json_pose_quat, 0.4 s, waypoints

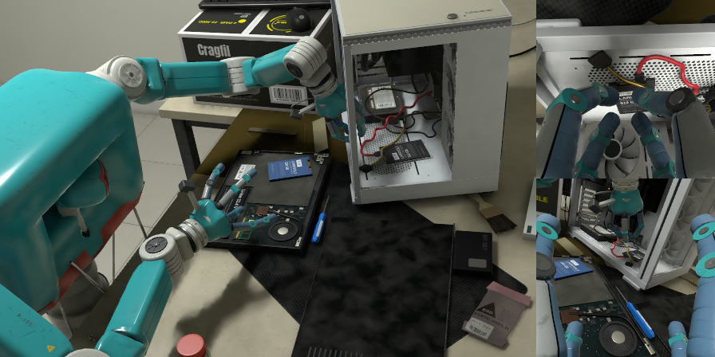R 386 150 147, 38 92 5, 82 -31 -48, 126, tips 0 -73 123, 72 0 123, 0 72 123, -72 0 123. L 523 439 118, 39 17 -91, -85 45 -28, 20, tips 0 17 123, 17 0 123, 0 -16 123, -16 0 123. Camera 905 -751 936, -37 72 -59, 92 36 -14
{"right": {"position": [0.386, 0.150, 0.147], "rotation": [0.539, -0.650, -0.229, -0.485], "gripper": 0.126, "thumb": [0.000, -0.073, 0.123], "index": [0.072, 0.000, 0.123], "middle": [0.000, 0.072, 0.123], "ring": [-0.072, 0.000, 0.123]}, "left": {"position": [0.523, 0.439, 0.118], "rotation": [0.213, -0.524, 0.824, -0.033], "gripper": 0.020, "thumb": [0.000, 0.017, 0.123], "index": [0.017, 0.000, 0.123], "middle": [0.000, -0.016, 0.123], "ring": [-0.016, 0.000, 0.123]}}

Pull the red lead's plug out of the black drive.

{"left": {"position": [0.516, 0.438, 0.115], "rotation": [0.192, -0.522, 0.830, -0.026], "gripper": 0.019, "thumb": [0.000, 0.016, 0.123], "middle": [0.000, -0.017, 0.123], "ring": [-0.017, 0.000, 0.123]}}
